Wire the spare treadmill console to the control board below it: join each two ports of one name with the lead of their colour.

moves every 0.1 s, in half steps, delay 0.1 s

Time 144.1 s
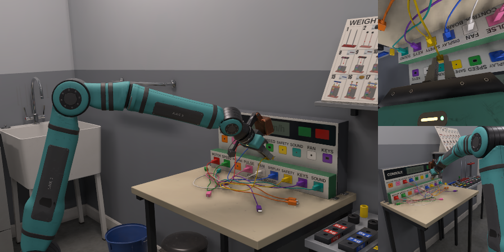C510 R569598625564567537449501586015

R547496562
R540500543
R524500527
R514498514500498500500
hold
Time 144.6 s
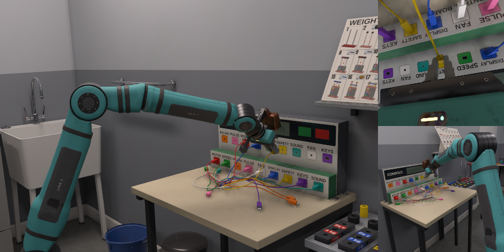C510 R578597638557567547437500577015

hold
hold
hold
R505496507
R509496510
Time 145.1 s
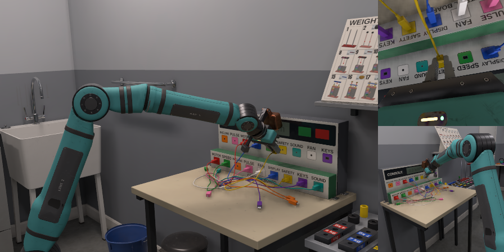C510 R579597638557567547436500577015

R513498513
R513498513
R514496514
R517498517501500498500
R519500518503500497500
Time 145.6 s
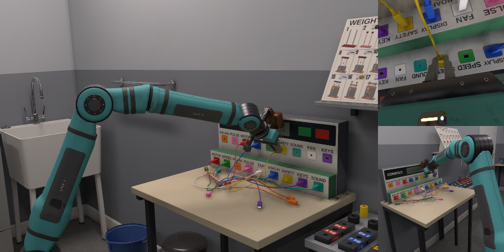C510 R582597641557567547436500577015

R522502521502500494500
R517502517502500494500
hold
R503498505501502498500
R497498500500500500500
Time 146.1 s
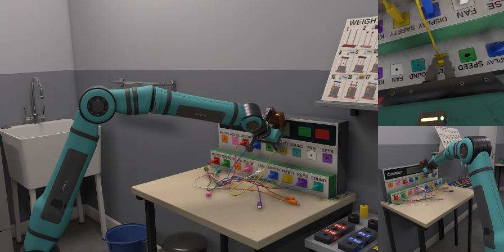C510 R584597642557567548436500577015

R496496499
hold
hold
hold
R497498500500500500512
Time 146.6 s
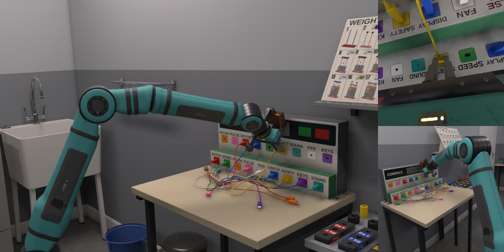C510 R584597642557567548436500577015

hold
hold
R497496500
R494492498
R488484493
R476474482
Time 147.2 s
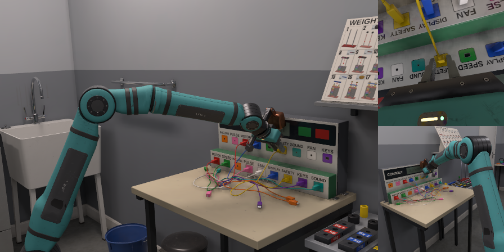C510 R583597642557567548436500577027

R460460470500498500500
R439458454499492502500
R416468438497484503500
R397486438495476503500
R384500452494468503500
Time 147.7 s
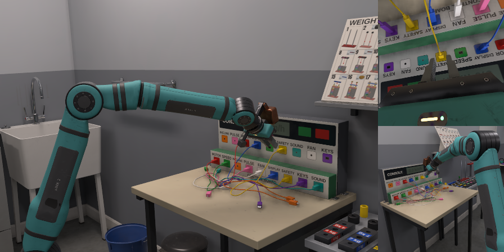C510 R572591633554567550432500573027

R380514486494462506500
R380526530494460505500
R387536564494458505500
R393546584492456506500
R398552593492456505500
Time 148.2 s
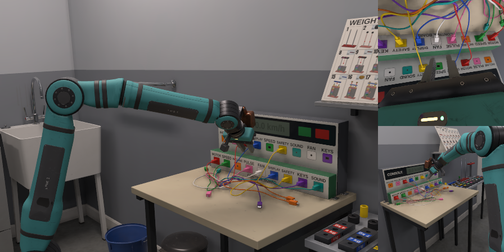C510 R548595635537571560415501552027

R403562592491456505500
R404568591493458504500
R409574588493458503500
R416572582494464502500
R427566573497472503500
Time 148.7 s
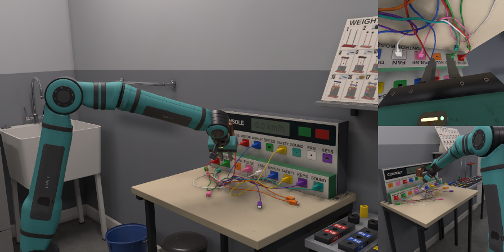C510 R529609654516575564403501524027

R443554556497484503500
R459538540498492502500
R474522525
hold
R494502503
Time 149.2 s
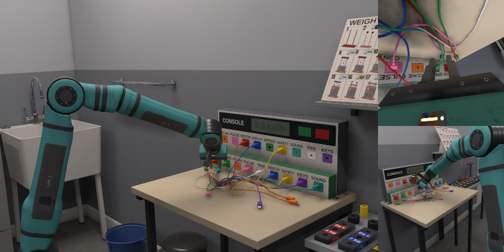C510 R519619664509577563401500515027

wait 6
R500498498
hold
hold
hold
R499502504500498500495
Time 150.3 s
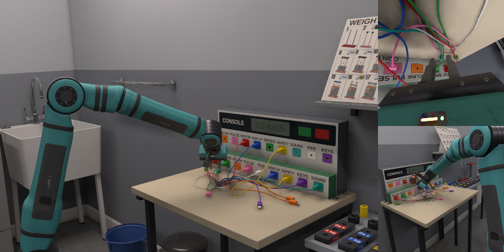C510 R519619664509577564401500515027

R499508508500494500500
R502518516500488500495
R503528522500484500500
R502536520500486500494
R501536512
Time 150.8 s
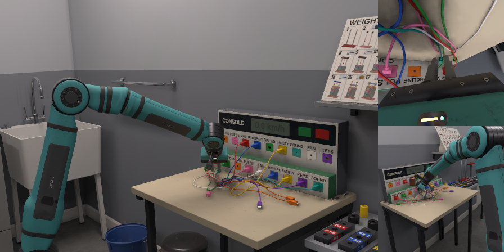C510 R519623667505577564400499508010

R498532504
R498526500
R498518500
R498510500
hold
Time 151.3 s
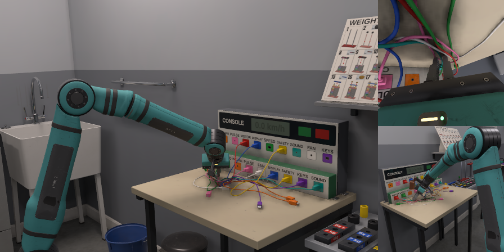C510 R520629668503577564400499506010

hold
R498502500500500500497
hold
R498502500500500500497
hold
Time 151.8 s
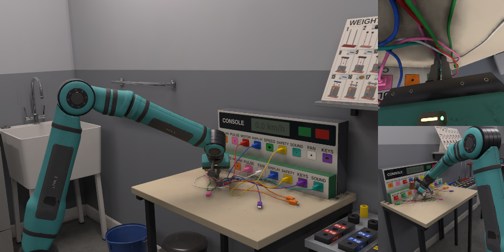C510 R520629668503576564400500506002

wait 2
R500496498500502500500
R500490494500506500504
R501486484500518500500
R502482476502534498500
R503482470504548498500
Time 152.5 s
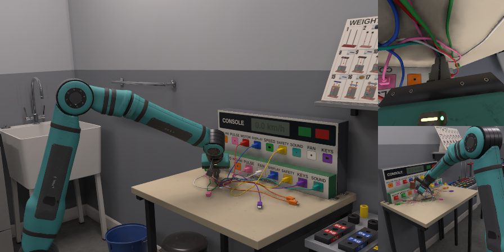C510 R520628667507576564401499511002

R505488465506558497500
R509494465507564496500
R508498466507566496500
R509500470505566496500
R508502473504564495500
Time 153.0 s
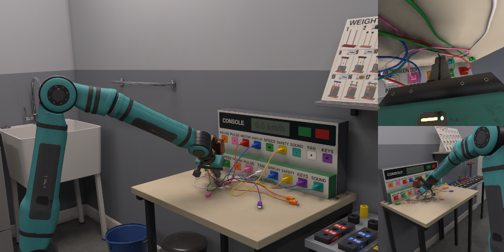C510 R522627660535573559414499552002

R509502477504558495500
R506504479502552496500
R503502486501538496500
R502500491500526497500
R501498496501514498500
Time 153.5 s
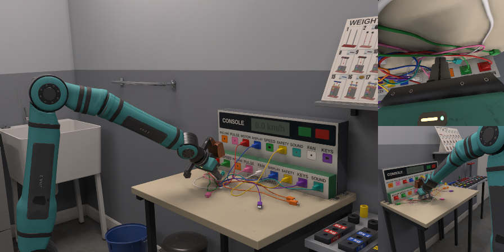C510 R523628656556571543440500580002

hold
hold
hold
hold
hold
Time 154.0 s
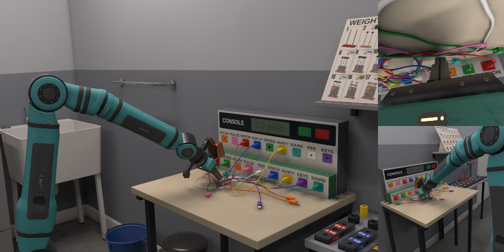C510 R524628655558571541443500582002

hold
hold
hold
R501498491500506500490
R503498482500512500500
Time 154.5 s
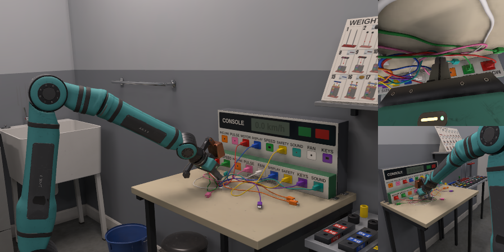C510 R524628655558571540443500582002

R504498476500514500500
R504498476500514500500
R502498482
R499498490498504499513
hold
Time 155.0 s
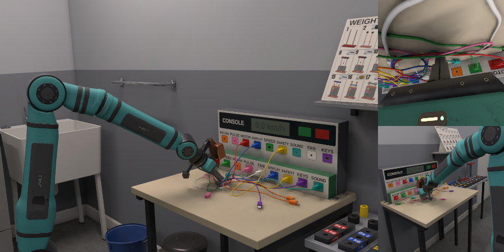C510 R524628651561571535450499587002

hold
hold
R500496500
R500490500
R500480500500500500513
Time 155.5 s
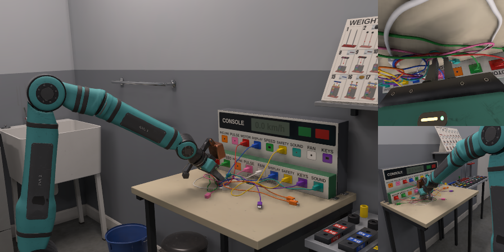C510 R524628651561571535450500587014

R501466505500498500500
R504458514501494498500
R507464525501486498500
R509474531501476498500
R512486538504466498500
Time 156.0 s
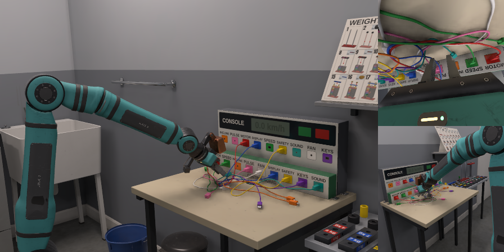C510 R525622654560570538446500584027

R513490542505458496500
R515488551506452495500
R514488554505450494500
R513488547504462496500
R511492533503476497500
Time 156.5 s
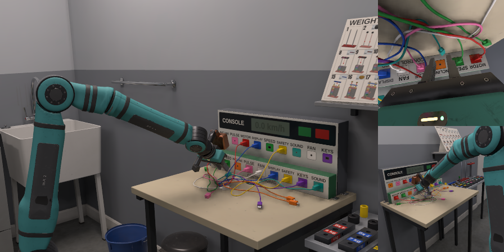C510 R529620664547568556423500564027

R505492519
hold
hold
hold
R500502503498500497495
R501504509494502492500
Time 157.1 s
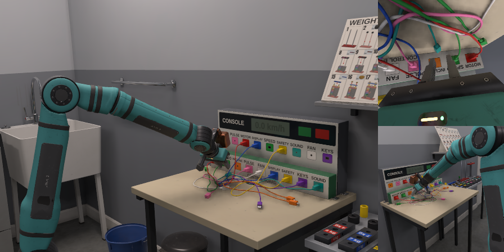C510 R530619667543567560419500558027

R504508512486506483500
R507508513477512475500
R508506511473512473500
R507504510474512472500
R506504508477510477500
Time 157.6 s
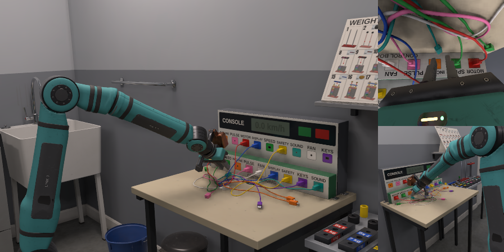C510 R531622669554568550422516561022

R505504506482508481500
R505510506488506486500
R508516504492504491500
R507524499
R506524498
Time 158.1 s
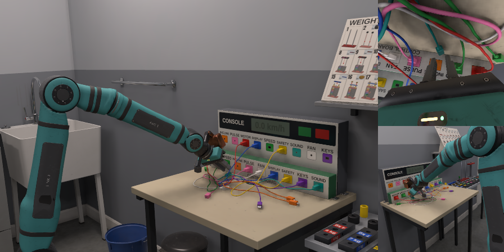C510 R533624671565566539429534562022

R503520495499500498500
R502512496
hold
R499500498500500500478
hold
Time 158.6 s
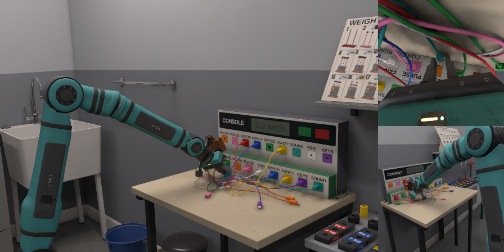C510 R534628670566565538430535562022

R498496501
R498484501
R497470500
R497456500
R499452498
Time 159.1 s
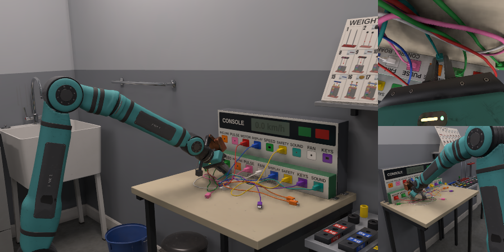C510 R534626670566565538430535562015

R499464498
hold
hold
hold
hold
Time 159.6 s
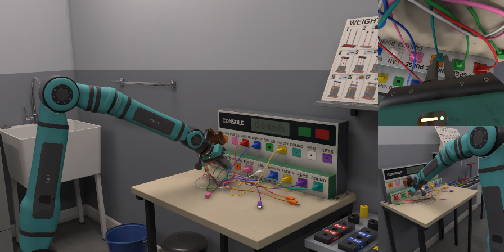C510 R534620670566565538430535562015

R495492494
R490484485
R484472469501502502500
R478462453503504503500
R482450431507508507500
R492446413509512510500
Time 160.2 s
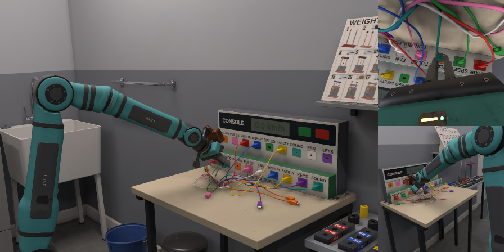C510 R531616665565566537430534563015

R511446403512514513500
R532454400514516515500
R553460403514518514500
R566466408514518514500
R575472412515518514500
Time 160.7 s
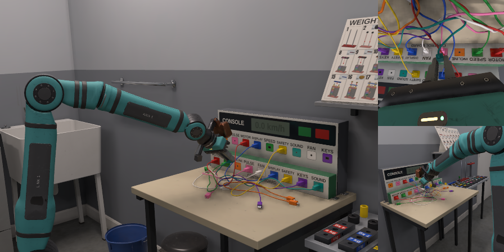C510 R536606645563569537435520573015

R579472415516518512500
R581474421517518511500
R580476428515516510500
R574478438513514510500
R568480445510512507500
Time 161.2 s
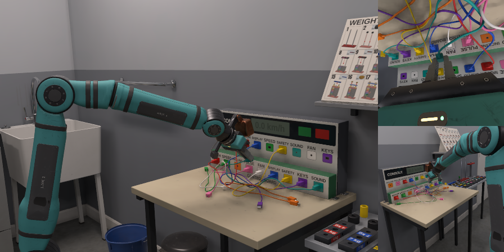C510 R553601629561570537443505582015

R562482455507508504500
R556484462
R546486468502502501500
R538488474
R528488482
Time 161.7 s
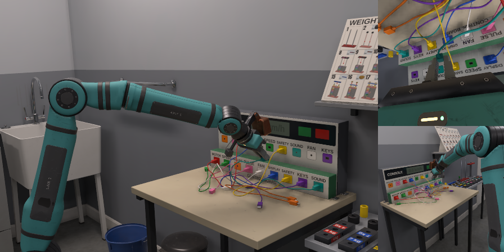C510 R566599620560570538447500585015

R519492488501502498500
hold
R502496497
R498496499
hold
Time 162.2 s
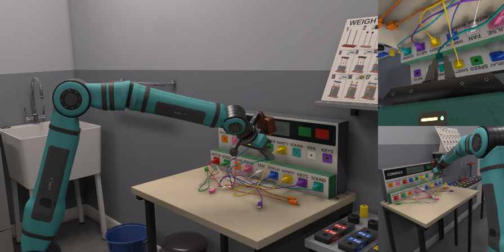C510 R569598617561570537448500585015

hold
hold
hold
hold
R496496502
hold
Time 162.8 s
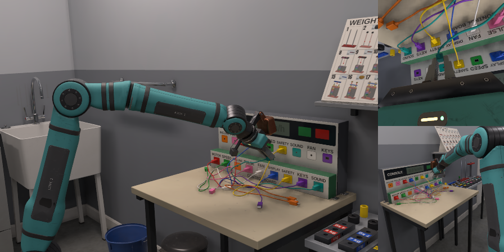C510 R569598617561570537448500585015

hold
hold
hold
R501492494500498500500
R507488485
R520484479500496500500
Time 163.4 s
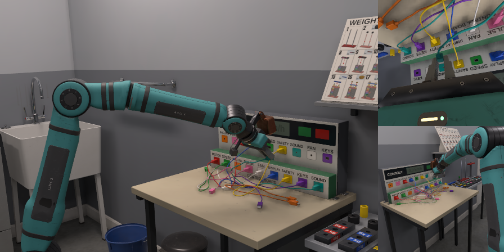C510 R569597617561570538447500585015

R532484482500492500500
R556490505501486498500
R573498531502480497500
R580504549502480497500
R572504554501482498500
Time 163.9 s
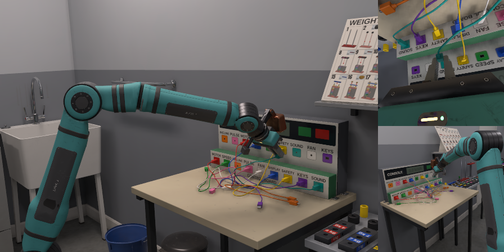C510 R580596618557569543440500580015

R553502546
R536500535
R522498524
R511498515
hold
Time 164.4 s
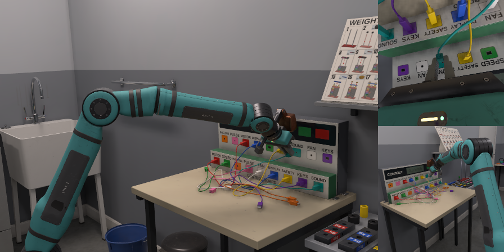C510 R590597626555569547435500576015

R500496503
hold
hold
R505496507
R512496513
R515498516
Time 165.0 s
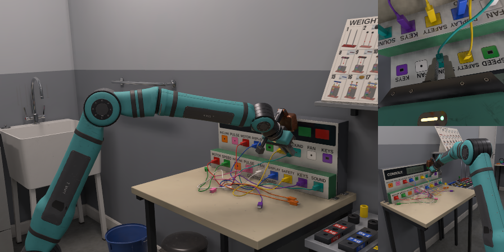C510 R591597627555569547435500576015

R515498516
R514498514
R515496516501500498500
R519500518503500497500
R522502521504500493500
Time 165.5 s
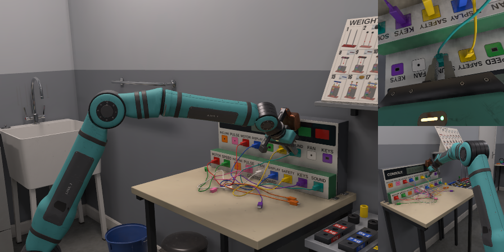C510 R594597629555569547435499576015

hold
hold
R505500504501500498500
R498498499499500502500
R496498499
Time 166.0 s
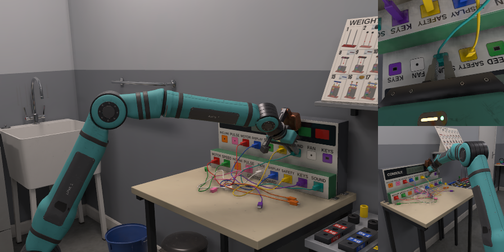C510 R595597630556568547435500576015

R496498499
hold
hold
R497498500500500500512
hold
hold
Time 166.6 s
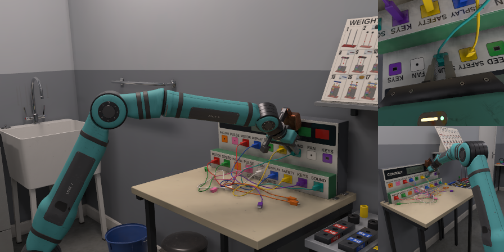C510 R595597630556568547435500576026

hold
R493492499
R487484494
R476472482500504500500
R462460468499510502500
R449458455497524503500
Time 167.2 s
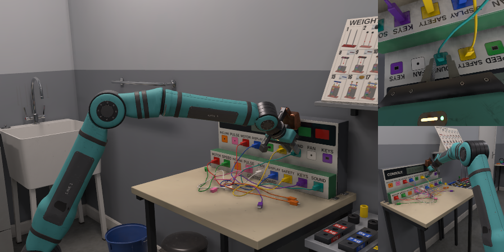C510 R594595629556569547436500577027

R443468446496542505500
R444482445494556508500
R449494447493562510500
R451500448495566513500
R450506448496566515500
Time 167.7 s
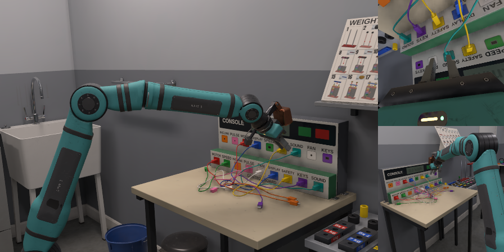C510 R583590618563572528461500592027

R455512445496568513500
R461524442497570512500
R476538447499572508500
R491548452498574502500
R504554457498574498500
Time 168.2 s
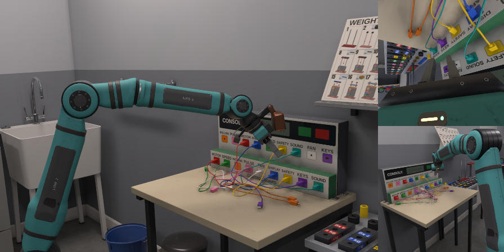C510 R575594607562578495509499600027

R511558461495574493500
R514558464493574492500
R514558466492574492500
R514560464494568494500
R516564467495558496500
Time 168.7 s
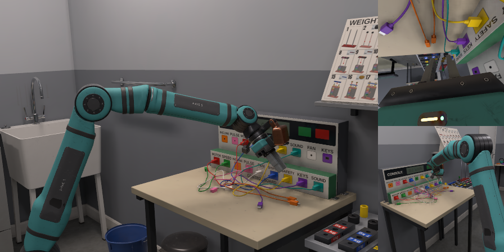C510 R577606598553576462558500581027

R515558471497544497500
R511548477499528499500
R507530485
hold
R498504499
